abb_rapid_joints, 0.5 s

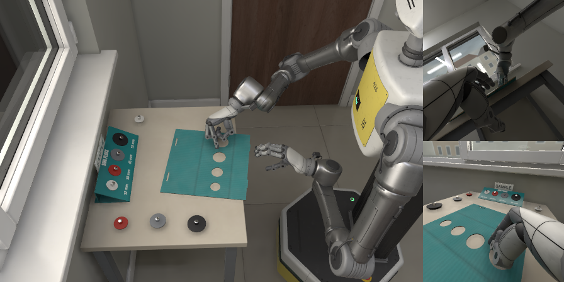R joints 31 34 -50 120 21 -58 71, 577 -3 815, 1 53 -85, 97 20 14, 0, tips 23 48 87, 19 50 134, 7 47 80, -11 43 72. L joints 10 26 -83 106 -88 -81 100, 402 8 773, 88 -8 -46, -46 5 -89, 87, tips 10 0 134, 24 -103 136, 6 -105 135, -11 -103 131. Torso joints 648. Base. Camera 500 881 1838, 7 -66 -75, -100 -10 -1
T_ROB_R: MoveAbsJ [30.6,34.4,-50.5,120.4,21.4,-58.1,71.2], vmax, fine, tool0;
T_ROB_R: g_MoveTo 0.0;
T_ROB_R: Set_thumb [22.5,47.7,86.7];
T_ROB_R: Set_index [18.9,50.0,133.9];
T_ROB_R: Set_middle [6.6,47.1,80.4];
T_ROB_R: Set_ring [-10.6,43.3,71.7];
T_ROB_L: MoveAbsJ [10.2,26.0,-82.7,106.4,-88.4,-80.6,100.0], vmax, fine, tool0;
T_ROB_L: g_MoveTo 87.3;
T_ROB_L: Set_thumb [10.3,-0.3,134.1];
T_ROB_L: Set_index [24.4,-102.8,135.6];
T_ROB_L: Set_middle [6.3,-104.6,135.5];
T_ROB_L: Set_ring [-11.2,-102.8,131.3];
Set_torso [648.3];
Set_base [0.0,0.0,0.0];

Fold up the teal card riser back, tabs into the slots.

T_ROB_R: MoveAbsJ [30.3,34.2,-50.8,119.9,21.2,-58.0,71.1], vmax, fine, tool0;
T_ROB_R: Set_thumb [23.0,47.9,86.9];
T_ROB_R: Set_index [18.2,53.7,134.9];
T_ROB_R: Set_middle [7.1,47.0,79.8];
T_ROB_R: Set_ring [-10.4,43.2,72.3];
T_ROB_L: MoveAbsJ [14.7,22.1,-82.7,84.8,-100.4,-86.4,119.4], vmax, fine, tool0;
T_ROB_L: g_MoveTo 83.0;
T_ROB_L: Set_thumb [10.5,-0.6,134.4];
T_ROB_L: Set_index [24.4,-101.5,135.7];
T_ROB_L: Set_middle [6.3,-100.8,135.4];
T_ROB_L: Set_ring [-11.3,-102.6,131.3];
